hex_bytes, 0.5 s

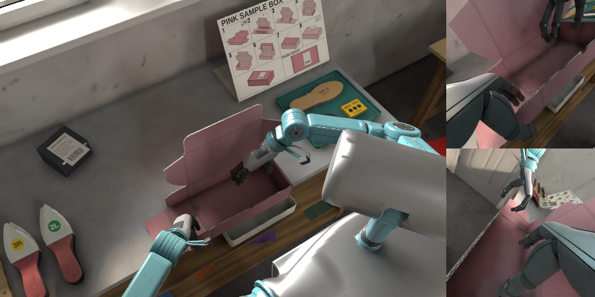R 87 1067 631, -5 100 3, -94 -4 -34, 84, tips 16 -3 124, 21 95 127, 5 97 126. L -73 1111 455, 36 93 0, 26 -10 -96, 50, tips 15 -14 124, 21 -79 125, 4 -79 125. Base. Camera 1931, 0 82 57, 100 0 0

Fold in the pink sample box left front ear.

7A4893B4E81B96A7581D48008008008008008008008008008008008008008008007B5800800800800800800800800800800800800
